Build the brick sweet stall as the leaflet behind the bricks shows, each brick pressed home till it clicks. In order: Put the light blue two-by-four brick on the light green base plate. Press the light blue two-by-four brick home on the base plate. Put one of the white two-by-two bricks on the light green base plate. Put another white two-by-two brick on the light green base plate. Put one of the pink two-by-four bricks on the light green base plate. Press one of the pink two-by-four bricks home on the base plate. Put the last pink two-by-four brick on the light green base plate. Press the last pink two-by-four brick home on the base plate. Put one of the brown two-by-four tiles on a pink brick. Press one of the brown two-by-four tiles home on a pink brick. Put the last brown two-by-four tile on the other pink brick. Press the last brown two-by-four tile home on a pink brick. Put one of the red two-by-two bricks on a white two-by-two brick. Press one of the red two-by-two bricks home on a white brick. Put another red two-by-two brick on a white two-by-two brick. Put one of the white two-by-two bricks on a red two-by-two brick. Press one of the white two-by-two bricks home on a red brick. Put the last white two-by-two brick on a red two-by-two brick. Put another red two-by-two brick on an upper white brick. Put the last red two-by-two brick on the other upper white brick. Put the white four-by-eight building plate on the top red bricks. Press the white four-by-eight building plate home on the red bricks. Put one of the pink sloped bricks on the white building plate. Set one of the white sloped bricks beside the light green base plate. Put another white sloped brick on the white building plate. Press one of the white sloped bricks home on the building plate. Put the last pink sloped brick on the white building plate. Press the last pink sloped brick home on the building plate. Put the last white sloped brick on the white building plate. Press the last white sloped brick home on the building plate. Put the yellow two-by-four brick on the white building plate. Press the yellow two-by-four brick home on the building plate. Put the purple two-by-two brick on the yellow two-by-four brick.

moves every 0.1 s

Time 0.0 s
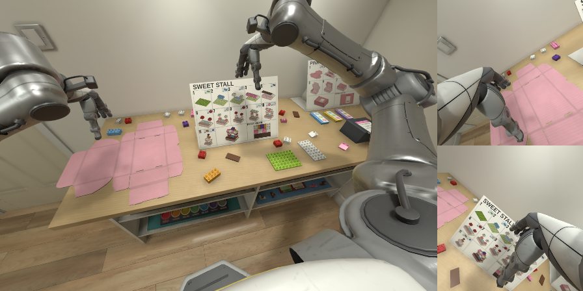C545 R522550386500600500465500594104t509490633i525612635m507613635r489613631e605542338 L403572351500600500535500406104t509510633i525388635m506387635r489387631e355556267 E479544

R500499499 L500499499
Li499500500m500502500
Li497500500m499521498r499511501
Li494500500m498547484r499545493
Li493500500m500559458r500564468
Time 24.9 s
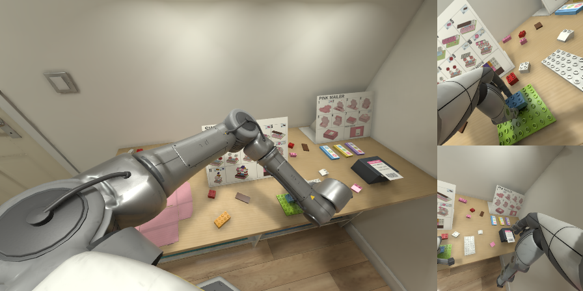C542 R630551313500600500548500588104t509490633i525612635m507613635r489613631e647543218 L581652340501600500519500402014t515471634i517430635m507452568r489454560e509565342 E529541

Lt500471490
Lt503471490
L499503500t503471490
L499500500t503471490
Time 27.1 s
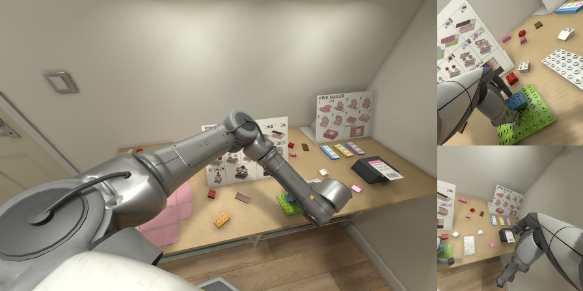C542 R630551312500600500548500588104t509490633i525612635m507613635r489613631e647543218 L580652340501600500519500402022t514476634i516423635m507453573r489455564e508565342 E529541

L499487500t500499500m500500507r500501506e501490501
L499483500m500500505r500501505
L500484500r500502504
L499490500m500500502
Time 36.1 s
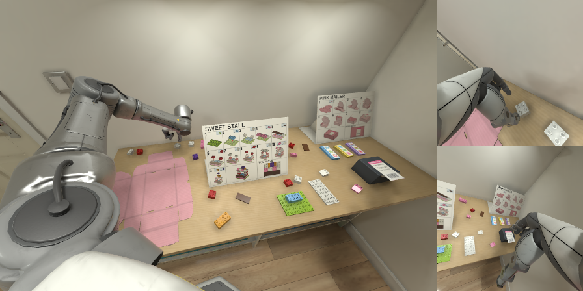C542 R630551312500600500548500588104t509490633i525612635m507613635r489613631e648543217 L430642429503600509595500469030t513481634i516417636m507453580r489457571e407546353 E529541

L501506501
hold
L501499499
hold
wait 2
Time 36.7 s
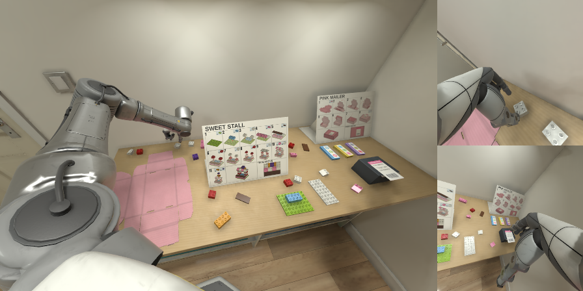C542 R630551312500600500548500588104t509490633i525612635m507613635r489613631e648543217 L431643429503600509595500469030t513481634i516417636m507453580r489457571e407547354 E529541

L502499498
L502498498
hold
hold
hold
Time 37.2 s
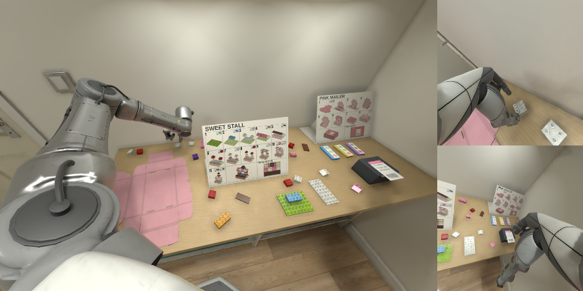C542 R630551312500600500548500588104t509490633i525612635m507613635r489613631e648543217 L431643429503600509595500469030t513481634i516417636m507453580r489457571e407547354 E529541

L500505500
L500512501
L500518502
L500520501
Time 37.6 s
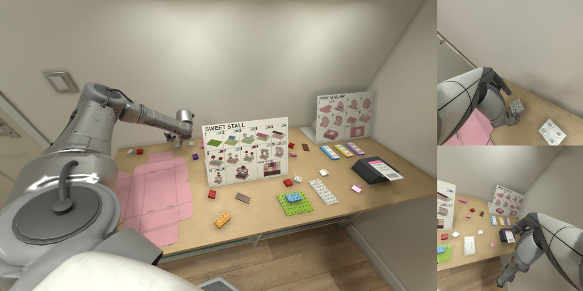C542 R630551312500600500548500588104t509490633i525612635m507613635r489613631e648543217 L431648430503600509595500469030t513481634i516417636m507453580r489457571e409550355 E529541

L499518500e509512504
L499513499e509507504
L500507499e507505503
L501503498
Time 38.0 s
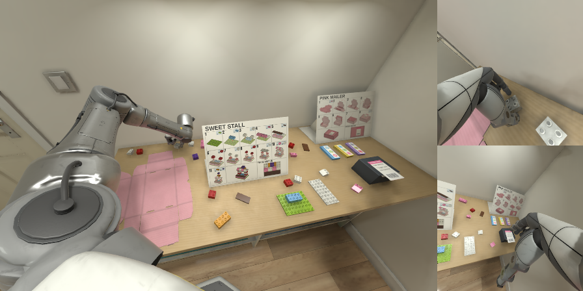C542 R630551312500600500548500588104t509490633i525612635m507613635r489613631e648543217 L431654430503600509595500469030t513481634i516417636m507453580r489457571e411553356 E529541

L500501499
hold
hold
Lt500499500i500503500
L500499499500499500500t500496500i500506500
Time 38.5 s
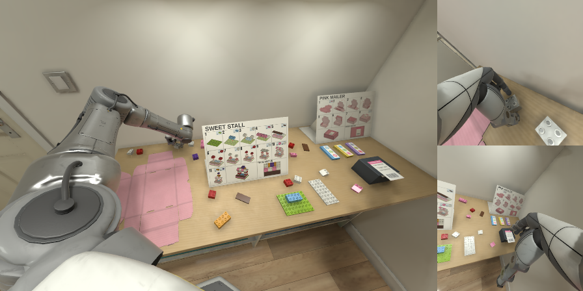C542 R630551312500600500548500588104t509490633i525612635m507613635r489613631e648543217 L431654430503600509595500469029t513481634i516418636m507453580r489457571e412554356 E529541

hold
Lt500496500i500506500
Lt500497500i500506500
Lt500497500i500506500
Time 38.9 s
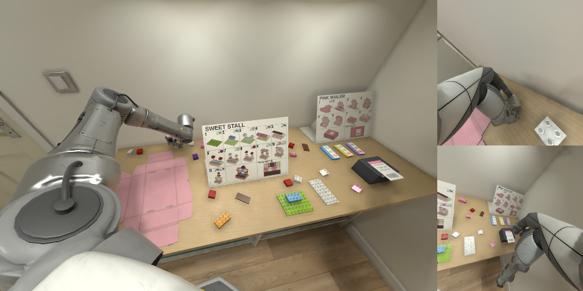C542 R630551312500600500548500588104t509490633i525612635m507613635r489613631e648543217 L431654430503600509595500470021t514477634i516426636m507453580r489457571e412554356 E529541

Lt500496500i500506499
Li500506499
Lt500496500i500506500
Lt500495499i501505499
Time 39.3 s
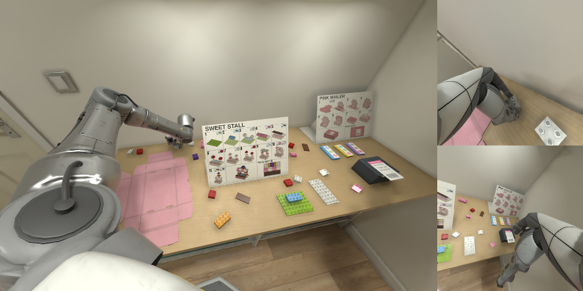C542 R630551312500600500548500588104t509490633i525612635m507613635r489613631e648543217 L431654430503600509595500470017t514475634i516430636m507453580r489457571e412554356 E529541

Lt501483496i502516495m500500497r500500497
Lt503473492i505525490
Lt503471491i505527489m500500496r500500497
Lt503470490i505528488m500500497r500500497
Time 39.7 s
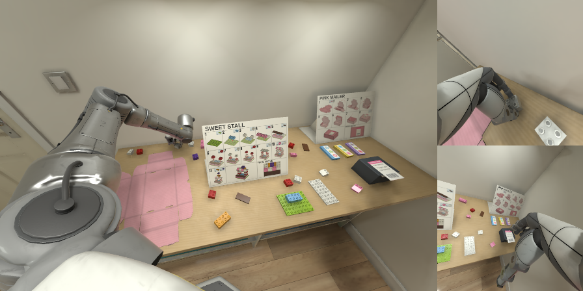C542 R630551312500600500548500588104t509490633i525612635m507613635r489613631e648543217 L431654430503600509595500470014t515473634i520431635m507453576r489457568e412554356 E529541

Lt503470490m500500497r500500497
Lt503471490m500500497r500500497
Lt503470490i505528489m500500497r500499497
L500497499t503470490m500500497r500499497
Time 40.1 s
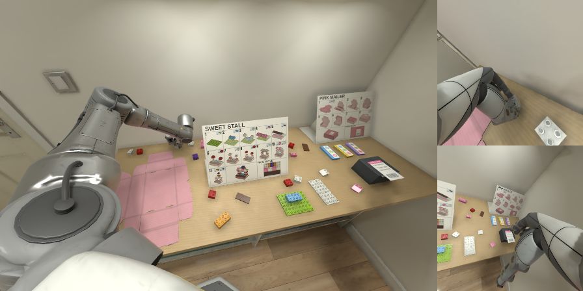C542 R630551312500600500548500588104t509490633i525612635m507613635r489613631e648543217 L431654430503600509595500470014t515472634i519431635m507453573r489456564e412554356 E529541

L500489498t503471490m500500497r500499497
L500479498t503471490i501529488m500500497r500499497
L501467497t503471490m500499497
L502459495500501500500t504471490r500499498
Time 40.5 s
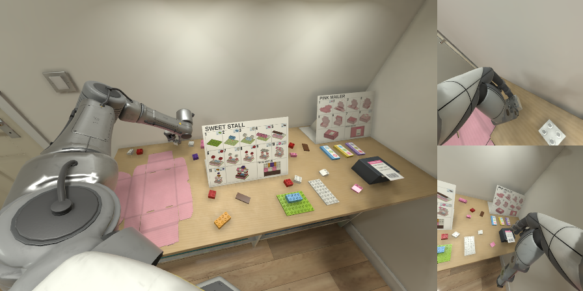C542 R630551312500600500548500588104t509490633i525612635m507613635r489613631e648543217 L431644429503599510595500470014t515472634i518431636m507452569r489455561e409549355 E529541

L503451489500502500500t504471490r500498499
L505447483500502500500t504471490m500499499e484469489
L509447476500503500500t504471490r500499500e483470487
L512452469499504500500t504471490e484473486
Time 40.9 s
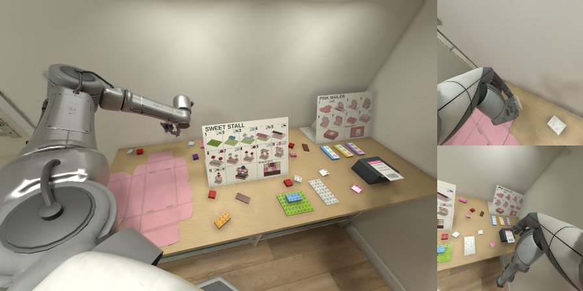C542 R630551312500600500548500588104t509490633i525612635m507613635r489613631e648543217 L434624422503599510594500466015t515472634i518431635m507451568r489453560e402537350 E529541

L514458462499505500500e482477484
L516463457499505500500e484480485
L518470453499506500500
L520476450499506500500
